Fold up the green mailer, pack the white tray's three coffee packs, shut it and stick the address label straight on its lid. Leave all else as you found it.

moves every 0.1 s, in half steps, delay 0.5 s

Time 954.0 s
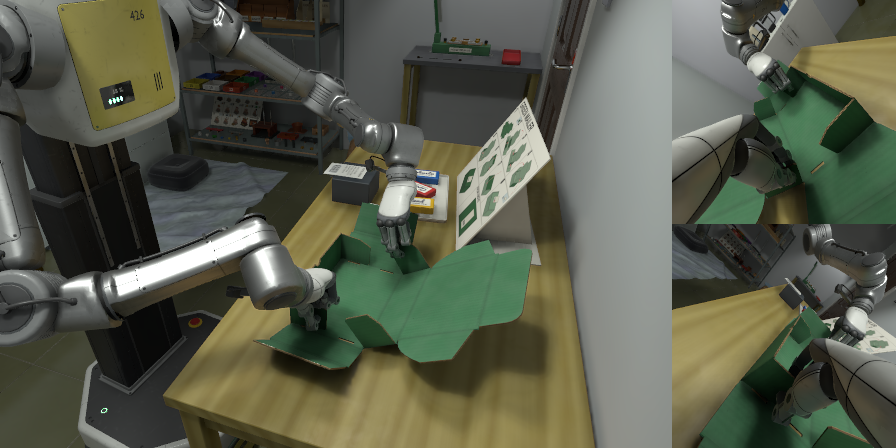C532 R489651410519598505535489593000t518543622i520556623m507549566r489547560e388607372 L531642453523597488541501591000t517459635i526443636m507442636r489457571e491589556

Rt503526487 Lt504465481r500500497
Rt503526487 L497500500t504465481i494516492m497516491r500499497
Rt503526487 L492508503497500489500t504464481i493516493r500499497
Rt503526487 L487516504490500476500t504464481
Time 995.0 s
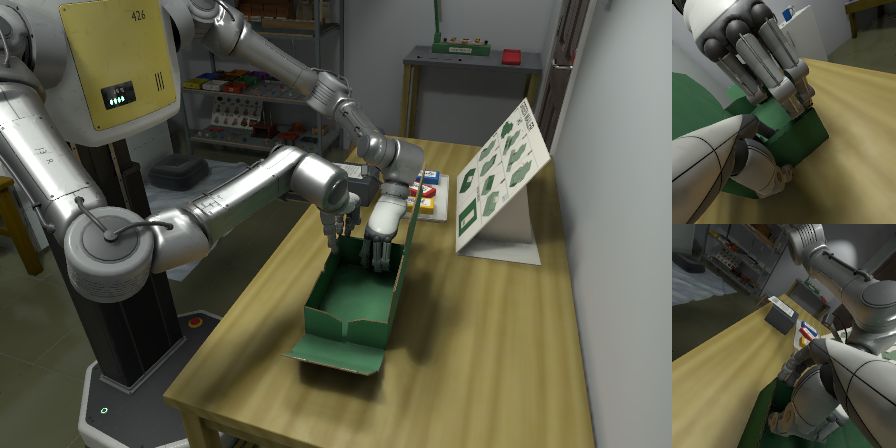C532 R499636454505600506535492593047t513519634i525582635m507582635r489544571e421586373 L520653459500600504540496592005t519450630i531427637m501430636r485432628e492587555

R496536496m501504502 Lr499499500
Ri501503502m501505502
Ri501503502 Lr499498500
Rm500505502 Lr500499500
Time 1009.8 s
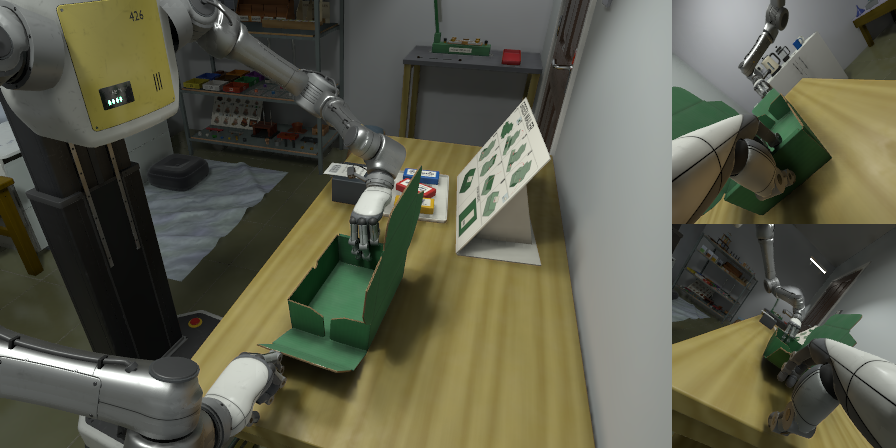C532 R467648365521589541540454580045t513520634i525581635m507581635r489543572e374584347 L513648459504596474542522588003t517458633i526439635m502439635r489453560e484591569

R530500529496496501500 Lt504466483
R543500542494494503500 Lt504466483
R546500545493494504500 Lt504466483
R539490540503496497500 Lt504466483
R523474534521498490500 Lt504466483
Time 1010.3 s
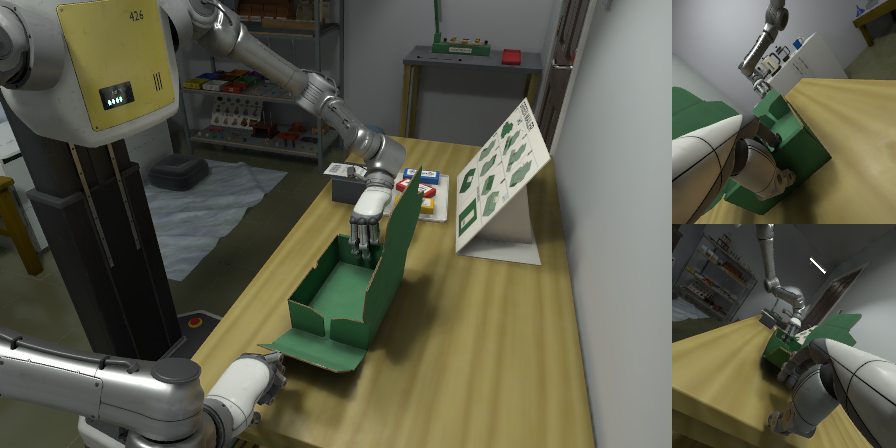C532 R468648365520589540539455580045t513520634i525581635m507581635r489543572e375584347 L513648459504596474542522588003t517458633i526439635m502439635r489453560e484591569

R515466531525498488500 Lt504466483
R513466529514500494500e506500503 Lt504466483
R515466537 Lt504466483
R518468542 Lt504466483
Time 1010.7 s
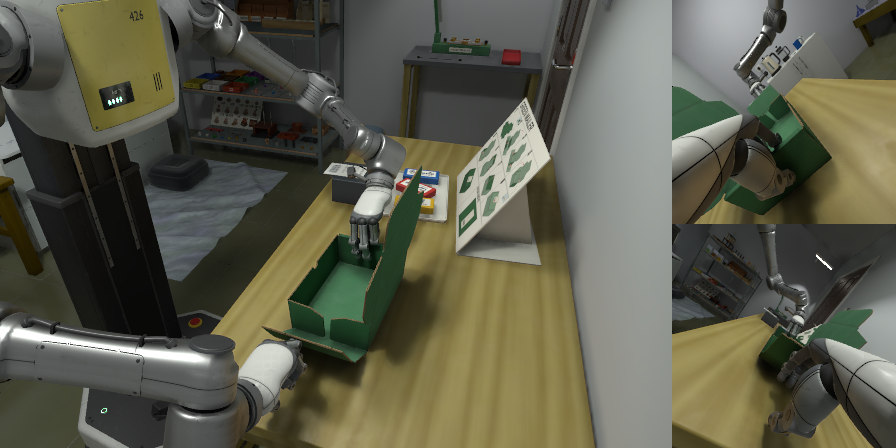C532 R477648373517591538537458583045t513520634i525581635m507581635r489543572e383586350 L513648459504596474542523588003t517458633i526439635m502439635r489453560e484591569

R521474548 Lt504466483
R523478553 Lt504466483
R524486556m500501500 Lt504466483
R524494556e521504510 Lt504466483
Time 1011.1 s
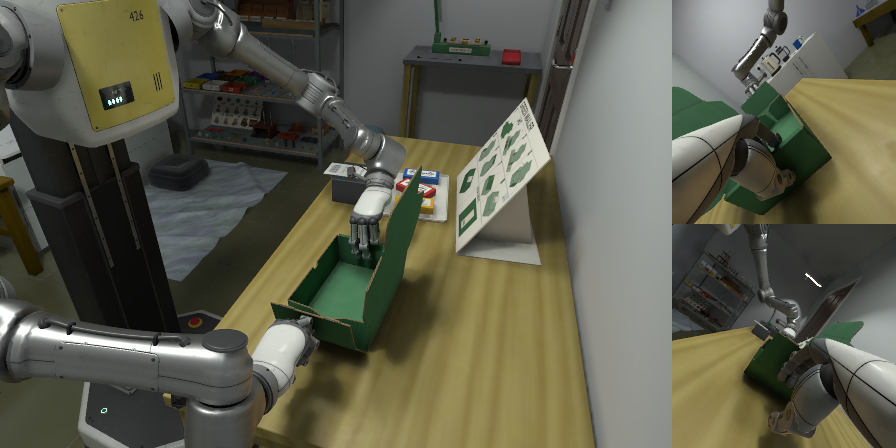C532 R480641380522584550534446577045t513520634i525581635m507581635r489543572e384587351 L513648459504596474542522588003t517458633i526439635m502439635r489453560e484591569

R522500549 Lt504466483
R518504542 Lt504466483
R515508534 Lt504466483
R510514524i501503500 Lt504466483
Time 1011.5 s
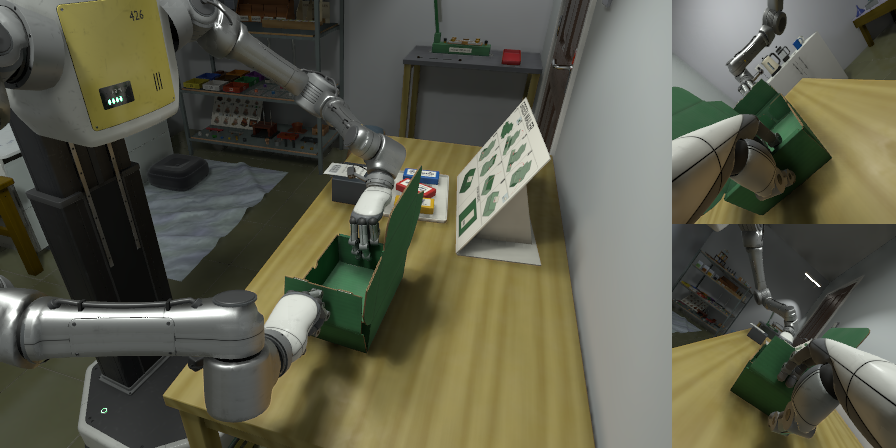C532 R485636391522584550534446577045t513520634i525581635m507580635r489543572e386587352 L513648459504596474542523588003t517458633i526439635m502439635r489453560e484591569

R507518518i501504501 Lt504466483
R507520518496500501500 Lt504466483
R506522517492500503500i499500500m500503501 Lt504466483
R504520513486500506500i500499499 Lt504466483
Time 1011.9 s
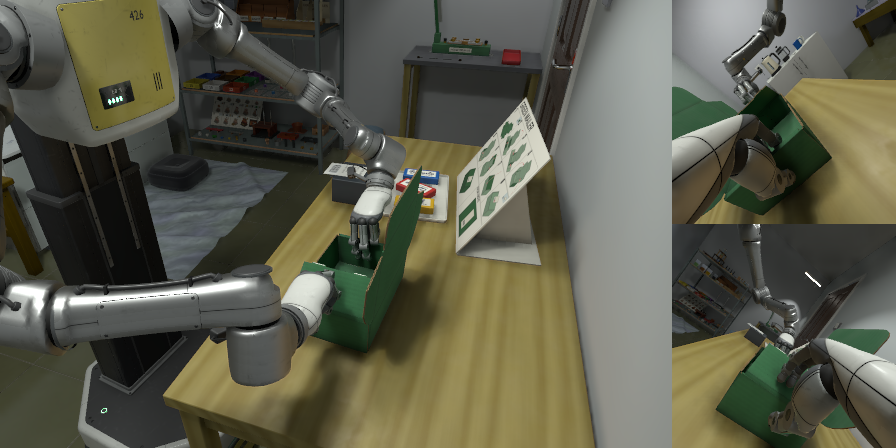C532 R489636401522584550534445577044t513520634i525579635m507580635r489543572e389589354 L513648459504596474542522588003t517458633i526439635m502439635r489453560e484591569

R503516508487500504500 Lt504466483
R500508503494500503500m501500501 Lt504466483
Ri500500501 Lt504466483
R500500500 Lt504466483
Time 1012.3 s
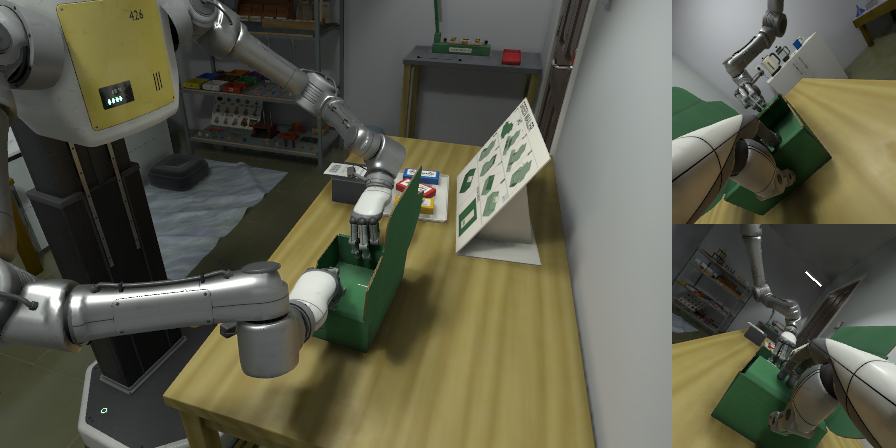C532 R491639405521585549534447578046t513520634i526583636m507581635r489543572e391590356 L513648459504596474542523588003t517458633i526439635m502439635r489453560e484591569

Rm500498500 Lt504466483
R499504501t501505500 Lt504466483
R497508503t501506500i500501500 Lt504466483
R494518500489500495500t501506500 Lt504466483
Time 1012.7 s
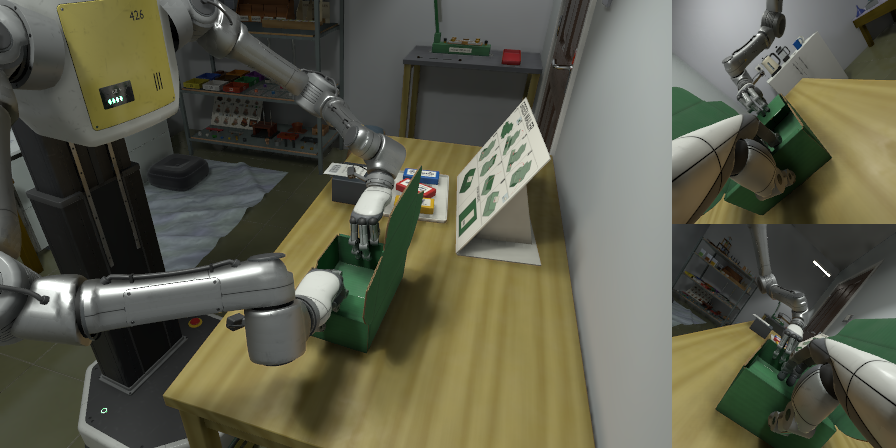C532 R492642406519588543535453581047t514520634i526582635m507583636r489543572e393589356 L513648459504596474542523588003t517458633i526439635m502439635r489453560e484591569

R490528496474500486500t500506498i500494499m499495498r500500499e480492486 Lt504466483
R489528495463502481500t500505498i499492499m499494498r500500498 Lt504466483
R494520497460504481500t500505499i500494499m500495499 Lt504466483
R496514501463506481500t500503500i500496500r500500498 Lt504466483
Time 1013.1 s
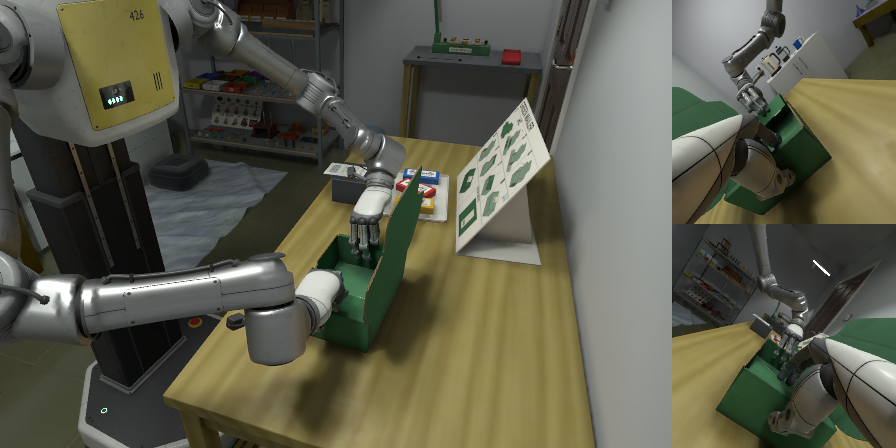C532 R492642406519588543535453581044t514522635i526581636m507583636r489543572e392589356 L513648459504596474542523588003t517458633i526439635m502439635r489453560e484591569

R500510503466506481500t500504500i500496500m500498500r500501498 Lt504466483
R500506503473506485500t500505499i499494499m500497499r500501498 Lt504466483
R499502501482506493500t500506498i499493499m500496499r500500498 Lt504466483
R500502500489504497500t500506498i500493499m500496499 Lt504466483
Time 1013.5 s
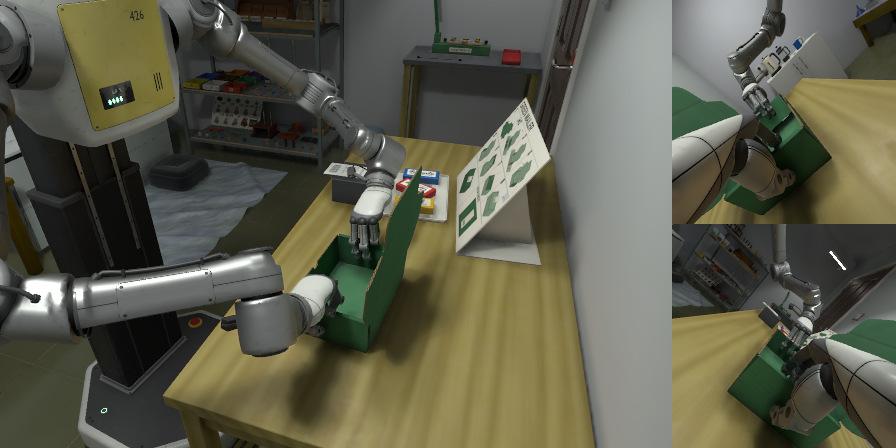C532 R490647405529593524532467589033t515529633i525578635m506578634r489543570e388587352 L513648459504596474542523588003t517458633i526439635m502439635r489453560e484591569

R501502499490504499500t500506499i500493499m500496500r500500499 Lt504466483
R499502499493502499500t500508499m500497500r500501498 Lt504466483
R499500499500500497500t500509498i499494499m500496499 Lt504466483
R499500499506498497500t500510497i499492499m500495499r500501498 Lt504466483
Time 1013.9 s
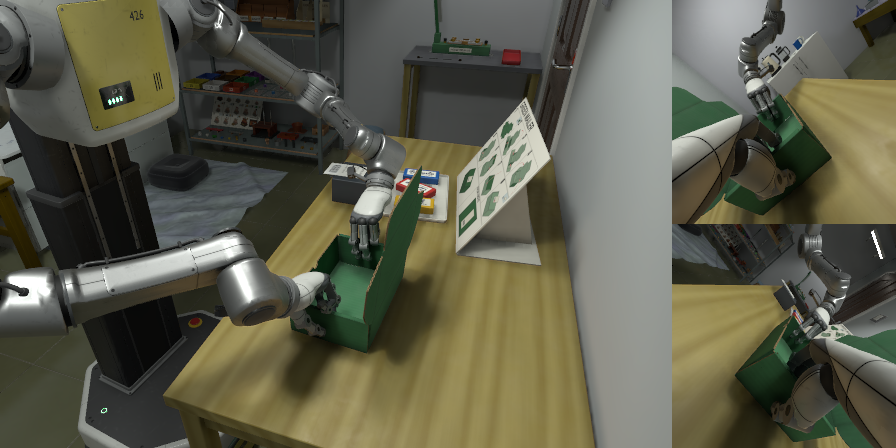C532 R491649405540592503533483593025t516534633i525576635m507575634r489544568e384587352 L513648459504596473542523588003t517458633i526439635m502439635r489453560e484591569

R499500499506496497500t500511496i499491498m500494498 Lt504466483
R499500499506496497500t500513496i499490498m500494498r500500499 Lt504466483
R500500497506498497500t500514496m499493498 Lt504466483
R500500497504498499500t501515495i499489497r500500499 Lt504466483
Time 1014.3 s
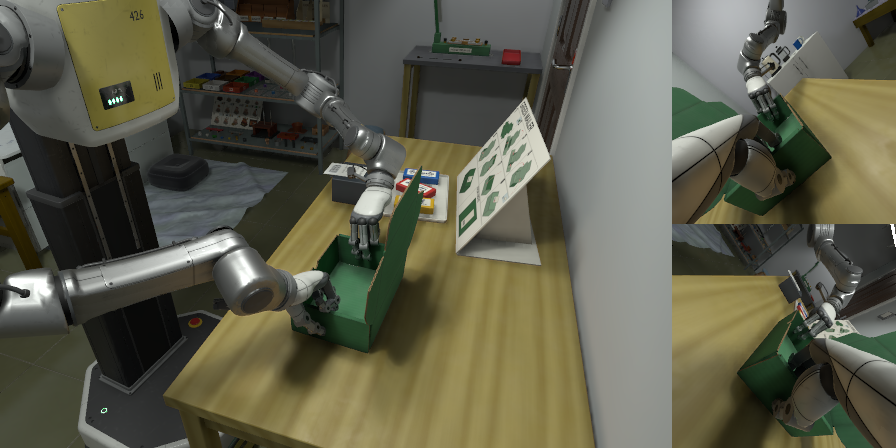C532 R491649404541591497535488593019t516537633i526573635m507571634r489545566e384588352 L513648459504596473542523588003t517458633i526439635m502439635r489453560e484591569

Rt501516495i498487497m500491497 Lt504466483
Rt501517494i498486496m500490496 Lt504466483
Rt501518493m500489496 Lt504466483
Rt501519493i498485496 Lt504466483
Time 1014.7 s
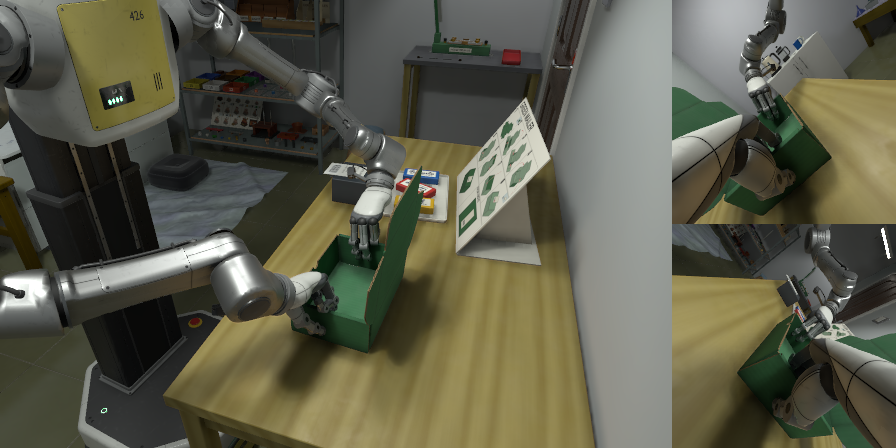C532 R491649404543590502532483593018t517538632i526572635m507570634r489545564e383587351 L513648459504596473542523588003t517458633i526439635m502439635r489453560e484591569

R499502501t500512496i499491498m500494498 Lt504466483
R500502503494504503500t500502500i500499500m500499500 Lt504466483
R501502504490506504500t500499500i500501500m500501500 Lt504466483
R501502504490504504500i500501500m500501500 Lt504466483
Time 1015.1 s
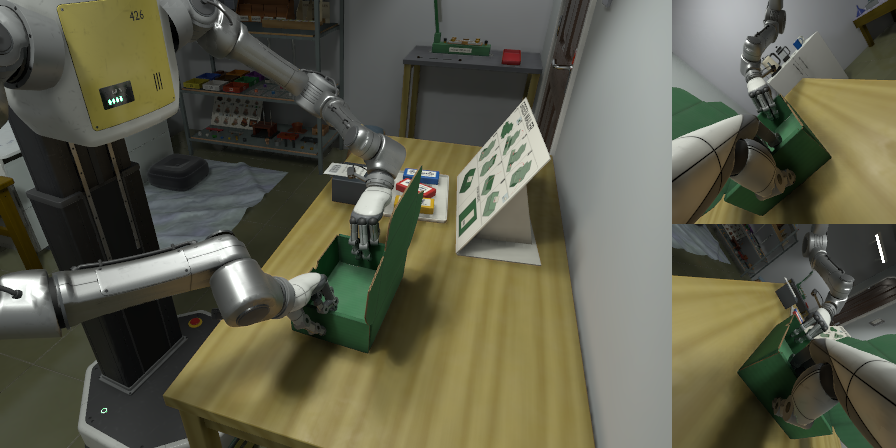C532 R491649404543590503531481593017t517538633i526572636m507570634r489545563e383587351 L513648459504596473542523588003t517458633i526439635m502439635r489453560e484591569

R500502503492502503500t500500499i500501500m500501500e507500501 Lt504466483
R501502501496502501500t500499500i500501500m500502500 Lt504466483
Rt500498500i500503500m500503500 Lt504466483
Lt504466483
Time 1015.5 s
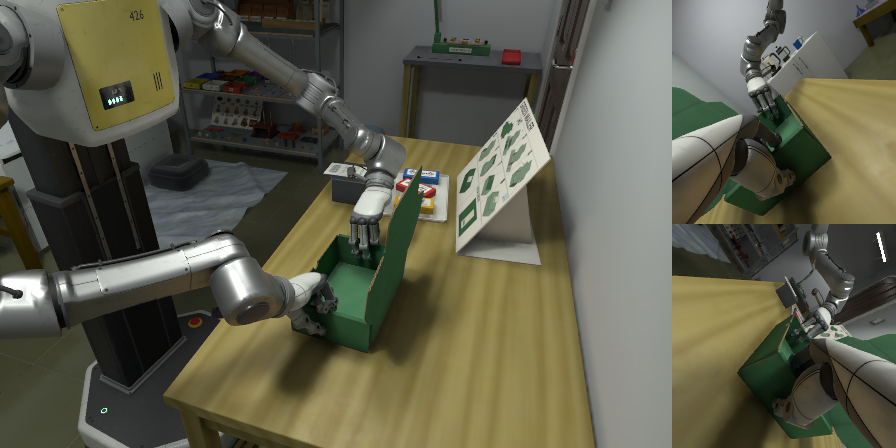C532 R491649404542591500533484593018t516537633i526572636m507570635r489545563e383588352 L513648459504596474542523588003t517458633i526439635m502439635r489453560e484591569

Rm500502500 Lt504466483
Rt499497501i500498499r500498508 Lt504466483
Rt500500502m500501501 Lt504466483
Ri500499500 Lt504466483
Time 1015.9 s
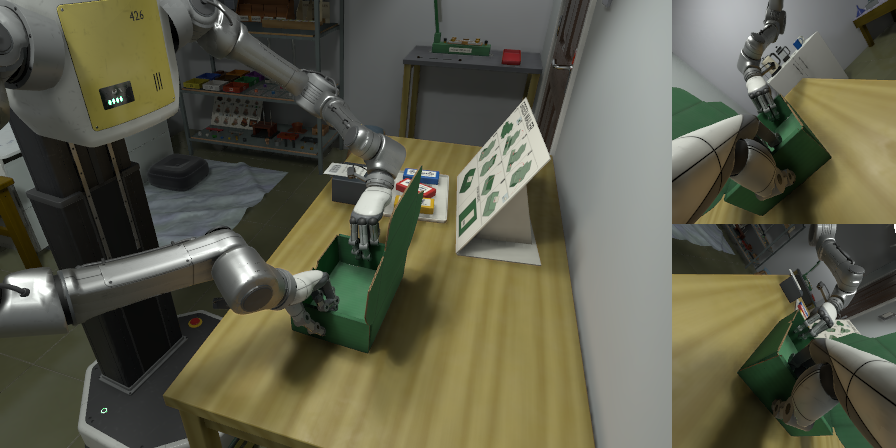C532 R491649404541591495535489593023t516535633i526575636m507573635r489545563e384588352 L513648459504596473542523588003t517458633i526439635m502439635r489453560e484591569

Rt500503500 Lt504466483
Rt501505500 Lt504466483
Rt501505500i500499500 Lt504466483
Rt500500499i500498500m500499500 Lt504466483
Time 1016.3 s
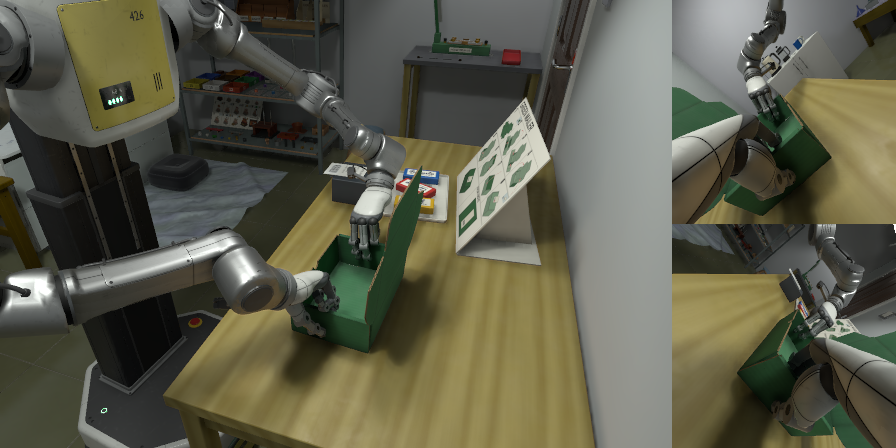C532 R491649404541591495535489593028t516533633i526577635m507575635r489544568e384588352 L513648459504596473542523588003t517458633i526439635m502439635r489453560e484591569

R499500501t501514495i499490498m499492497r500500499 Lt504466483
Rt503527489i498483496m499485495r500500497 Lt504466483
Rt504535483i498481494m499483493 Lt504466483
Rt504533484m499486495r500500497 Lt504466483
Rt504534484i498484495r500500497 Lt504466483
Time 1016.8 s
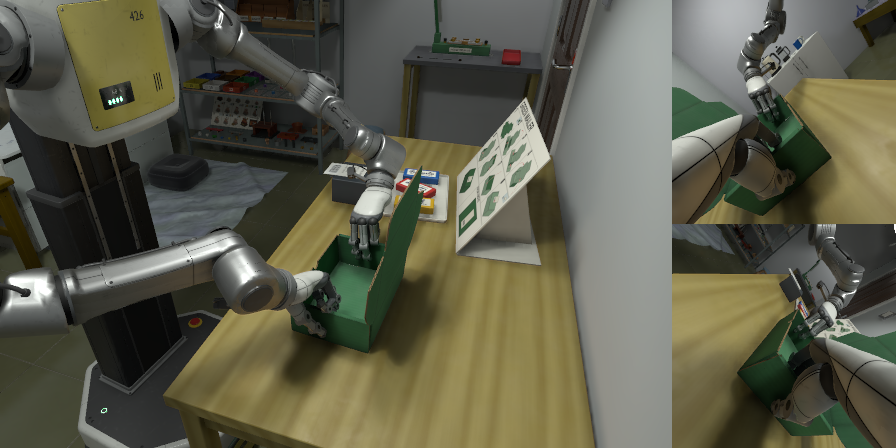C532 R491649404541591495535489593025t516536635i526578636m507576636r489543571e384588352 L513648459504596473542523588003t517458633i526439635m502439635r489453560e484591569

Rt503533484i498487496r500500497 Lt504466483
R500498503506498497500t503533483r500501497 Lt504466483
R500498503510496496500t503533484i498491497r500501497 Lt504466483
R501498501511494497500t503532484m500492497r500501497 Lt504466483
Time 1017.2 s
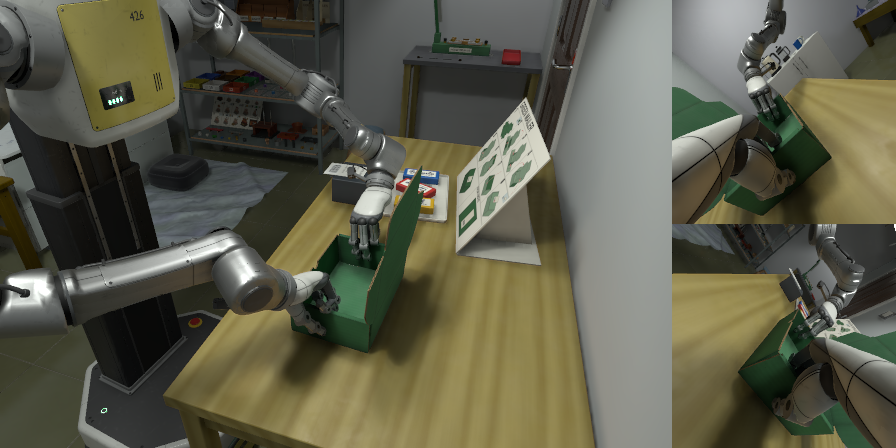C532 R491649404540591495535489593014t517540633i526571634m507569633r489543568e384588352 L513648459504596474542523588003t517458633i526439635m502439635r489453560e484591569

R500498503511496497500t502531484r500501497 Lt504466483
Rt502531484m500492496 Lt504466483
R501498504t502530484r500500498 Lt504466483
Rt501530484 Lt504466483
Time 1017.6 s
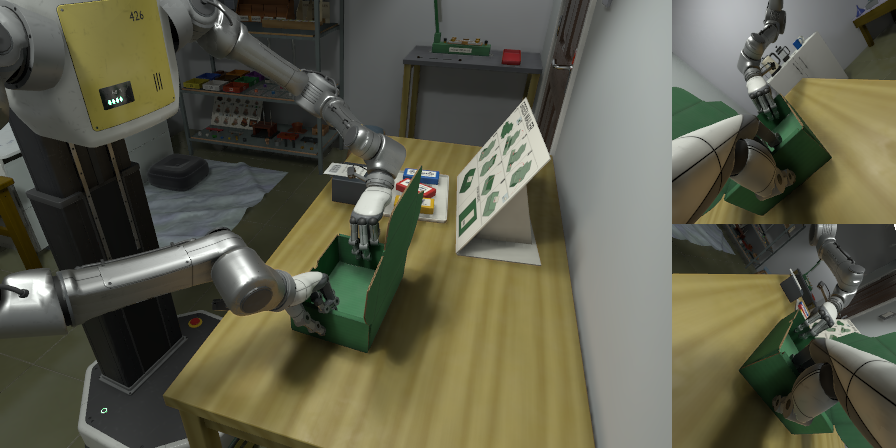C532 R490649404541591497534487593008t517541633i525566634m506565633r489545565e384587351 L513648459504596474542523588003t517458633i526439635m502439635r489453560e484591569

Rt501530485 Lt504466483
Rt500522490i499493498m500494497 Lt504466483
R502498507497502500500t500507498i500498500m500498500r500500499 Lt504466483
R503498508492504503500t500499500i500501500m500501500r500500501 Lt504466483
